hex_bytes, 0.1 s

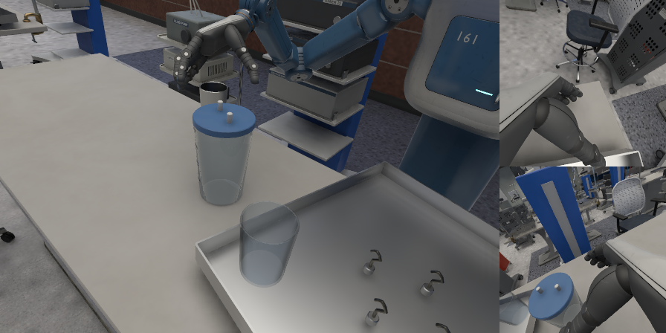R -54 280 754, 13 63 -76, -99 3 -15, 136, tips 21 -24 170, 30 157 172, 6 158 173, -17 159 167, -40 153 142. L 443 447 -71, -73 65 -22, -59 -43 69, 136, tips 21 15 175, 30 -148 177, 6 -149 178, -18 -150 173, -40 -147 146. Camera 547, 5 58 81, 100 -9 0

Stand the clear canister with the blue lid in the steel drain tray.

7F580886D800800800000800800800800800800800800800800800800800800800800800800800800800000800800800800800800800800800800800800800800800
